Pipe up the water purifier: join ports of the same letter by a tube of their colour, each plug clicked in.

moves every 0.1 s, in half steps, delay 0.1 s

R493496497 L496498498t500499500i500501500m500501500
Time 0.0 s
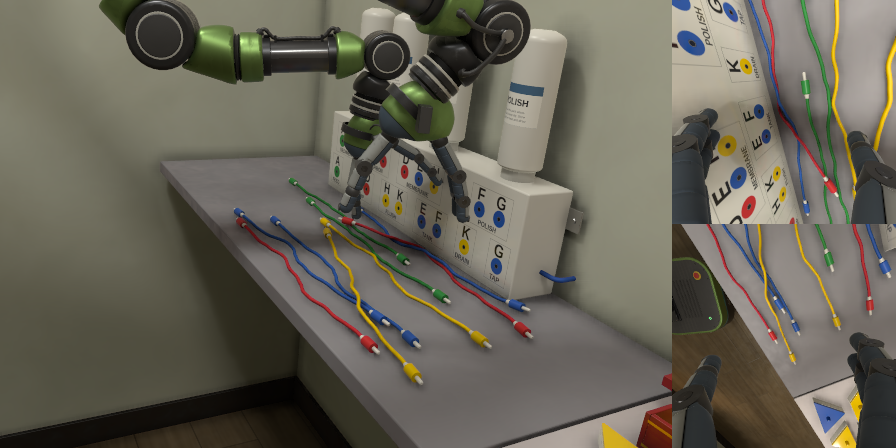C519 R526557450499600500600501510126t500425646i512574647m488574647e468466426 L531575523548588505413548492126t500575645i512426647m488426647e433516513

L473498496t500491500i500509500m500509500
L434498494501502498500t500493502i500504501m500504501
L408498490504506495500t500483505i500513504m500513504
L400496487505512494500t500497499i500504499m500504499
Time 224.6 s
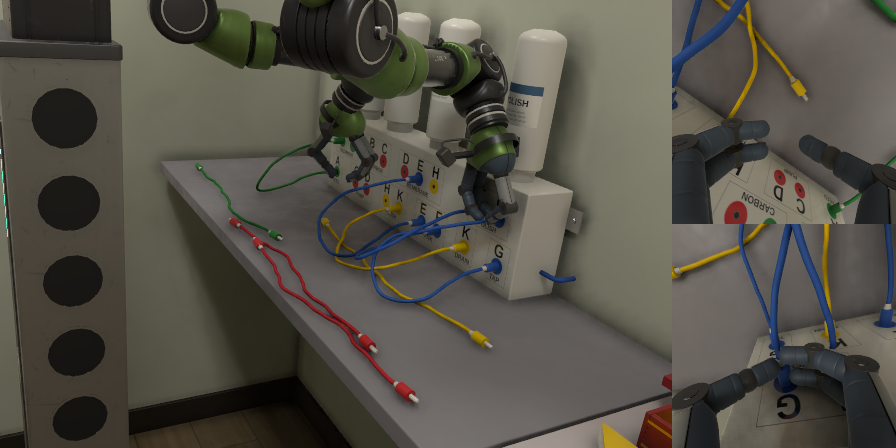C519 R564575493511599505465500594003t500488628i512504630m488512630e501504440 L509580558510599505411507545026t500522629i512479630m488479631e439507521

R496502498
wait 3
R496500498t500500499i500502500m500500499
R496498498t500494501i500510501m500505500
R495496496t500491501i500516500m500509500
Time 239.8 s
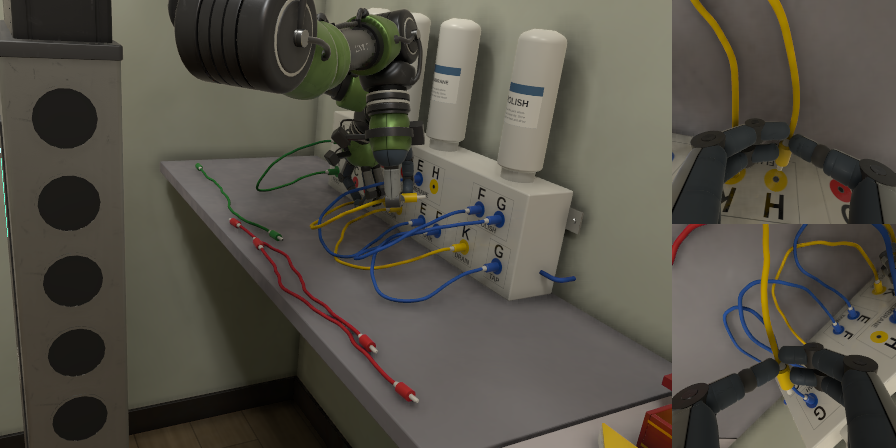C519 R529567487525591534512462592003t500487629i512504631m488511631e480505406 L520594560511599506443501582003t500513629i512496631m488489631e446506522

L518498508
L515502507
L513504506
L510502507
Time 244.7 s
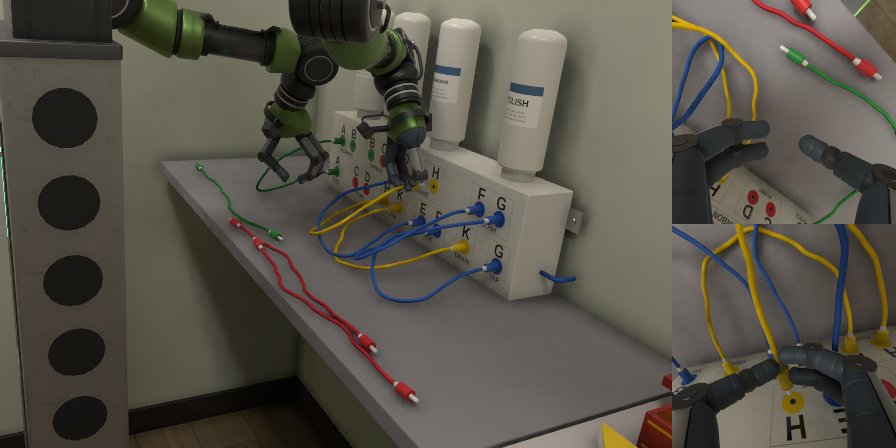C519 R536575528512599505466500594003t500487629i512503631m488511631e499497462 L487580547519598500413517545026t500522630i512479630m488479631e412503512

Rm500495498
hold
hold
Rm500495497
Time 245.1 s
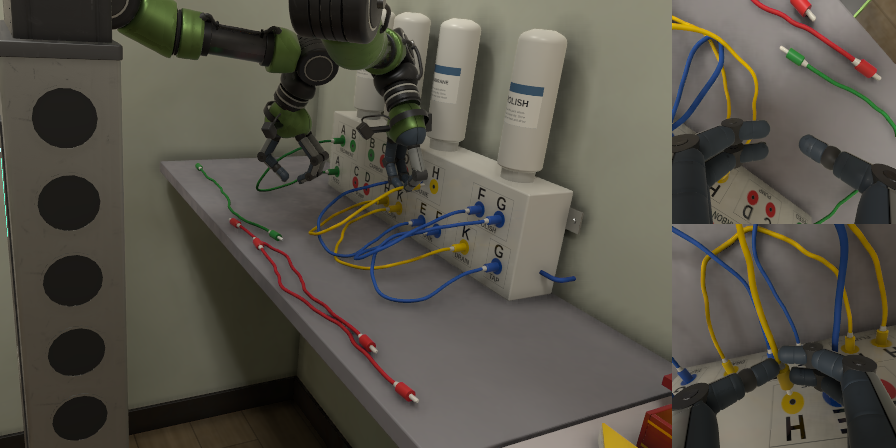C519 R536575528512599505466499594003t500487629i512503631m488511631e499497462 L487580546519598500413517545026t500522630i512479630m488479631e412503512

R502498496
hold
hold
hold
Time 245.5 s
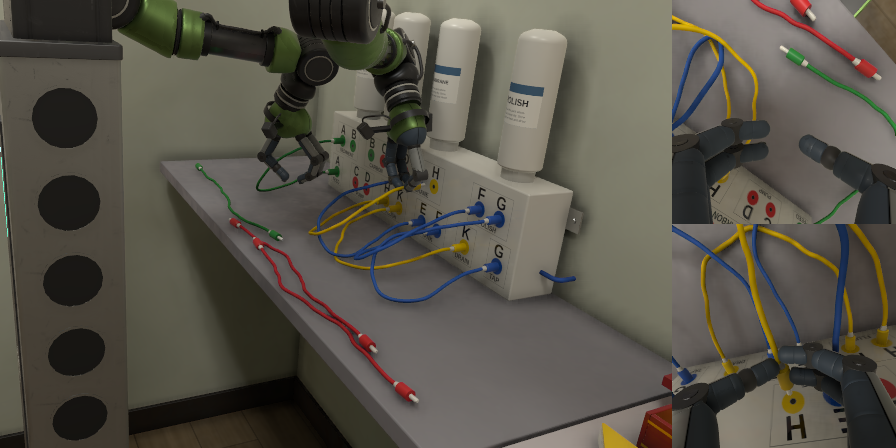C519 R536575528512599505466499594003t500487629i512503631m488511631e499497462 L487580546519598500413517545026t500522630i512479630m488479631e412503512

R504500502499502502500
R509500504
R515498507
R515500507
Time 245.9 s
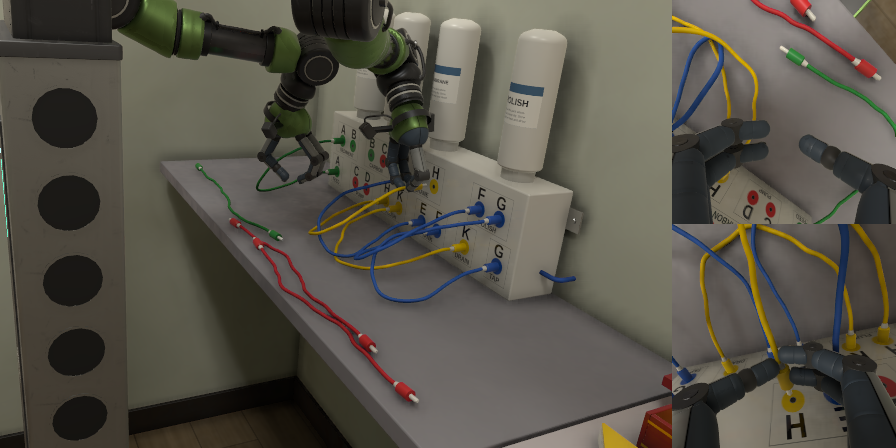C519 R537575529511599505467500594003t500487629i512503631m488511631e500496463 L487580546519598500413517546026t500522630i512479630m488479631e412503512

R513502506
R511504505
R512502503
R514500504
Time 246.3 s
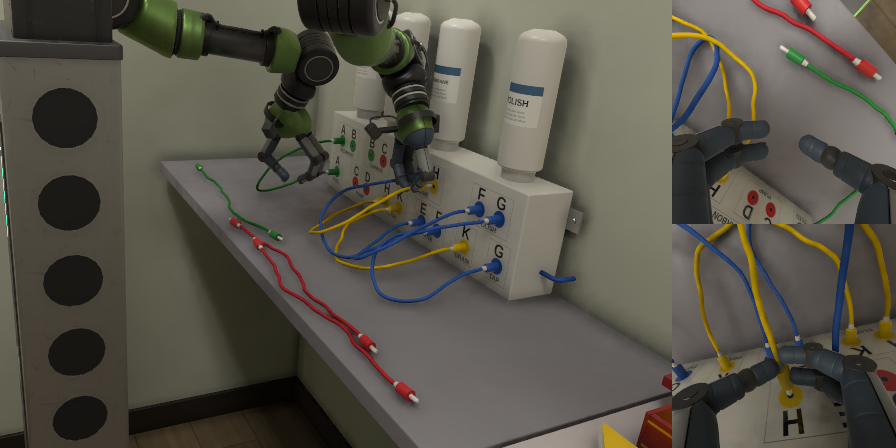C519 R540575530511599504467500594003t500487629i512503631m488511631e501495466 L487580546519598500413517545026t500522630i512479630m488479631e412503512

R517498506
R521498507
R524496511
R525494512t500507496i500494496m500494497
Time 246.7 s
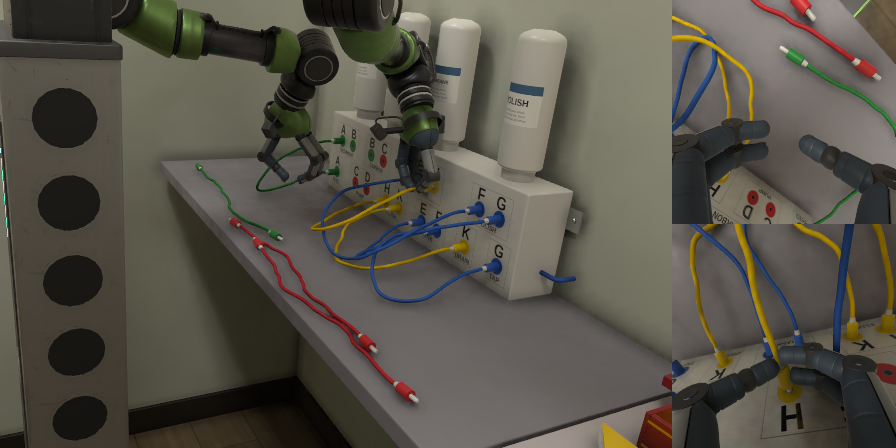C519 R542575531511599504467500594003t500487629i512503631m488511631e503493468 L487580546519598500413517546026t500522630i512479630m488479631e412503512

R525494512t500508495i500493495m500493496
R527494513t500510494i500492495m500492496
R522496510500494500500t500511493i500491494m500490494
R520494509500488500500t500512493i500490494
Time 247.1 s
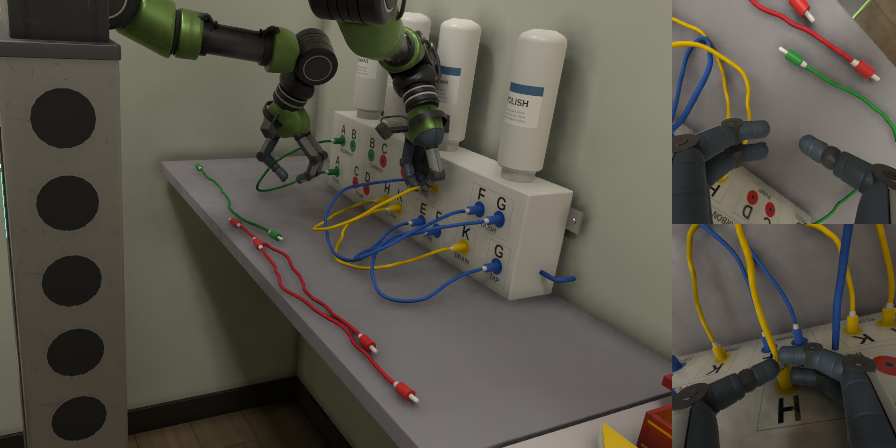C519 R544575532511599504467500594003t500488628i512503631m488512631e505491470 L486580546519598500413517545026t500522630i512479630m488479631e412503512

R520496509t500512492m500489494
R518496508503494499500
R509498504503504497500
R500498500503510497500
